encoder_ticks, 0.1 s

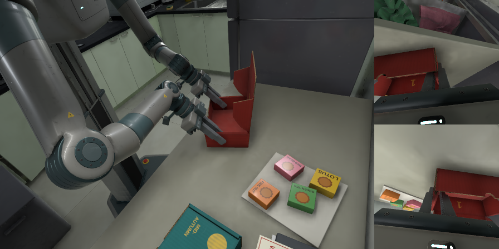R joints 27 38 -80 114 -6 -78 87, 498 -170 41, 63 -4 -78, 8 100 1, 20. L joints 12 18 -58 107 -14 -76 59, 509 49 34, 63 -4 -78, 7 100 1, 9. Torso joints 915. Base. Camera 524 -706 585, -19 74 -65, 98 10 -18
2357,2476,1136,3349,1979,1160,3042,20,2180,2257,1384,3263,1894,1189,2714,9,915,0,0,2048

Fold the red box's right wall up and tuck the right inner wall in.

2351,2484,1135,3348,1973,1169,3042,15,2180,2253,1384,3259,1893,1187,2716,7,914,0,0,2048
